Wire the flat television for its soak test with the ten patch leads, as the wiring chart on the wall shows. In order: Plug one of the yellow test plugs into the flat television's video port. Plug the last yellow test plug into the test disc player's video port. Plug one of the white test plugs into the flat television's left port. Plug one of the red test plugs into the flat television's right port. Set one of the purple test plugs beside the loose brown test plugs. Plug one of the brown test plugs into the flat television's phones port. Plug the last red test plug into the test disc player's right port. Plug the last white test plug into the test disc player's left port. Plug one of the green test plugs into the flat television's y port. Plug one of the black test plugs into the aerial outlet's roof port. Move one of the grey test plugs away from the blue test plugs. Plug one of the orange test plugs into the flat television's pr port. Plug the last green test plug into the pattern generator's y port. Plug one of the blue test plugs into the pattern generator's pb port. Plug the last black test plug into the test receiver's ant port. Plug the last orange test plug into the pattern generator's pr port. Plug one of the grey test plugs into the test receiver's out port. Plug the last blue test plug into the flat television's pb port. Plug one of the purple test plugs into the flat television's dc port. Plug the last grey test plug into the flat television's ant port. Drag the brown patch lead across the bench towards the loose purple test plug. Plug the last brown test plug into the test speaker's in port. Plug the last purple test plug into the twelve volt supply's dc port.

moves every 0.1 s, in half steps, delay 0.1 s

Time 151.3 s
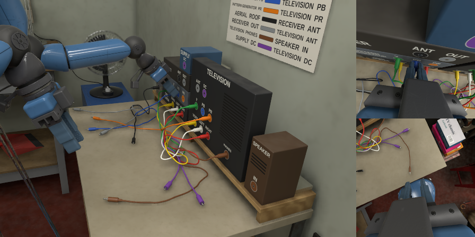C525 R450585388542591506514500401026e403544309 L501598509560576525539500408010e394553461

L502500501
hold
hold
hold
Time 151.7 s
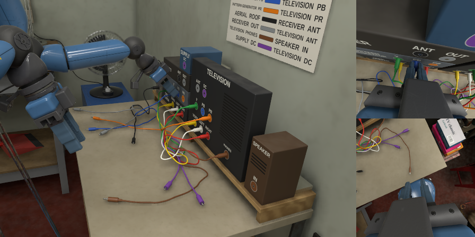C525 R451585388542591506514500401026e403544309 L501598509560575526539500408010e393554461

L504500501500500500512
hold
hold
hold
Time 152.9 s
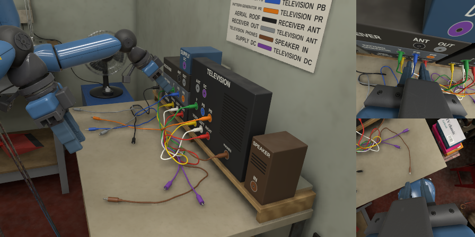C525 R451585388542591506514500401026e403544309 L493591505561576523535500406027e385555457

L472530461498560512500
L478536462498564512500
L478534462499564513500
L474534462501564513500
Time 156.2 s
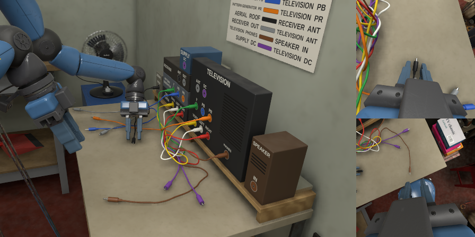C525 R451585388542591506514500401026e403544309 L467630476505582443400500492020e403550470

hold
L500496500502500501500
L500478500511498500500
L502456501521496502500
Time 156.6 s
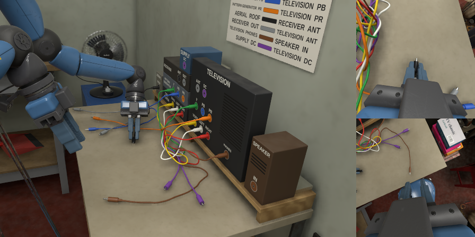C525 R451585388542591506514500401026e403544309 L468629476505583444400500492011e403550470

L505436508522482504500
L509424516518464505500
L514432525508448501500
L517442532498440499500
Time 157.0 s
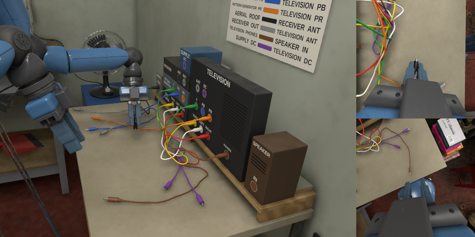C525 R451585388542591506514500401026e403544309 L469615478512590459404500472011e394553463

L520446538493436497500
L520446538493436495500
L520446538495436496500
L517448539495436496500
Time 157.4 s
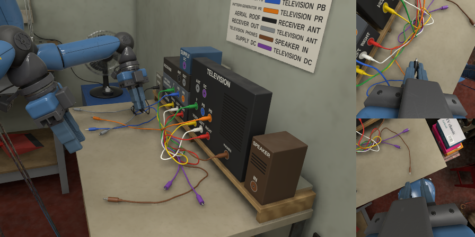C525 R451585388542591506514500401026e403544309 L473603486533588466428500431011e389555461

L517446539496436494500
L517446539498436493500
L516448541498436493500
L516448543498436493500
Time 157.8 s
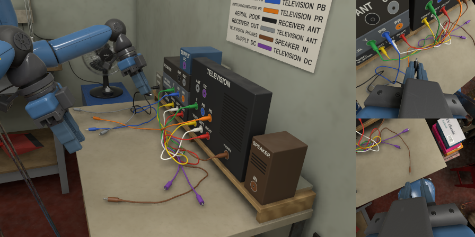C525 R451585388542591506514500401026e403544309 L477591495549586485469500405011e384555459

L514446542500436494500
L516448543500436494500
L525454546500440494500
L535462548500446494500
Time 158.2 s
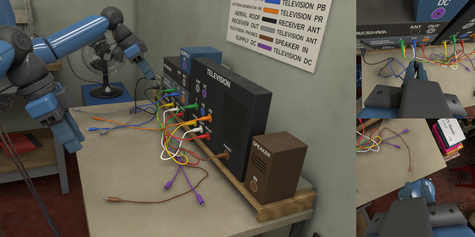C525 R451585388542591506514500401026e403544309 L480580505555583510518500402011e384556458

L541482537501464496500
L540500524500486500500
L524504511500496500500
L507500503
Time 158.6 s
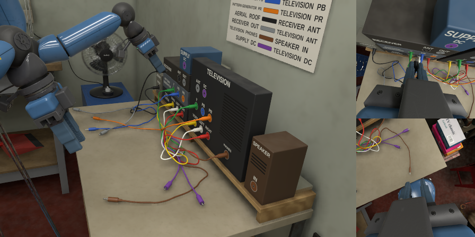C525 R451585388542591506514500401026e403544309 L489577512553582522539500408011e391554461

hold
hold
hold
hold
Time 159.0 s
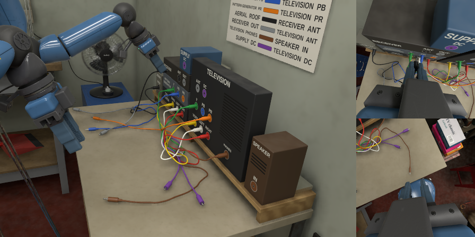C525 R451585388542591506514500401026e403544309 L489577512553582523539500408011e392554462

hold
hold
hold
hold
hold
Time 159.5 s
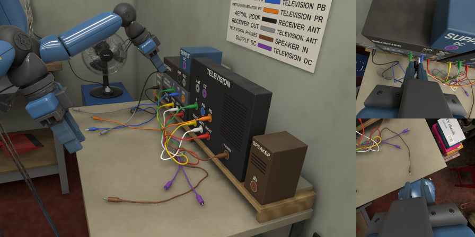C525 R451585388542591506514500401026e403544309 L489577512553582522539500408011e392554462

L513510490
L527522480500498500500
L534524479501496498500
L532520483501496498500
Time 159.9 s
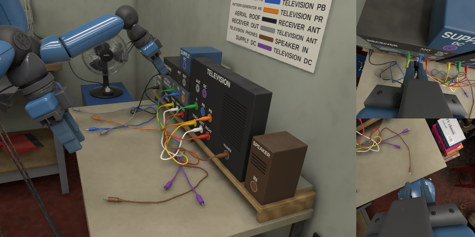C525 R451585388542591506514500401026e403544309 L492579510553582523540500408011e393554461

L528512494
L525504503
L521500508
L520498510
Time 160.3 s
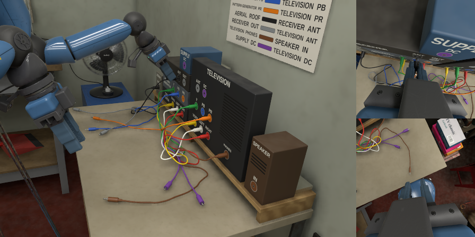C525 R451585388542591506514500401026e403544309 L499582508553581524541500409011e397553462

L524496511501500498500
L527494513
L525494512
L516496508
